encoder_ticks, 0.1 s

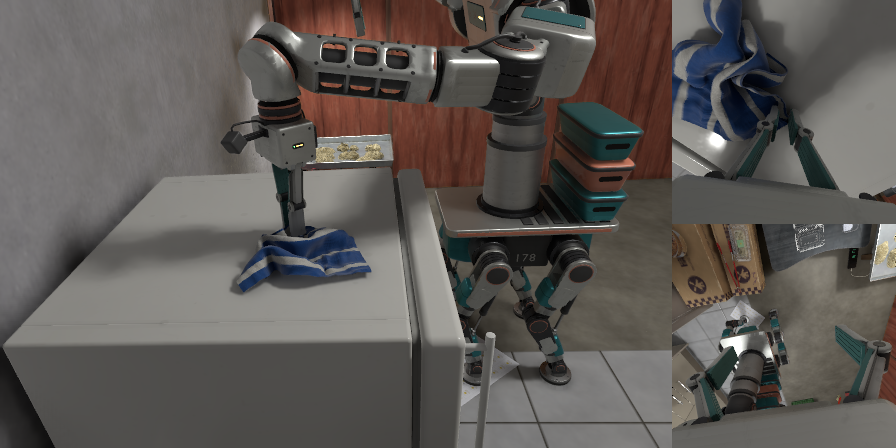R joints 135 52 -100 108 -106 132 -171, 467 -300 1047, -15 0 -99, 0 -100 0, 144. L joints 88 69 -65 69 123 -123 -105, 578 663 869, 1 0 -100, 57 -82 0, 16. Torso joints 192. Camera 442 1355 1238, 8 -88 -47, -100 -6 -7
3589,2641,910,3278,842,3549,108,144,3048,2835,1310,2830,3453,647,859,16,192

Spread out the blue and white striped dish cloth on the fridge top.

3590,2640,911,3276,842,3550,107,144,3043,2836,1311,2830,3451,655,853,8,192
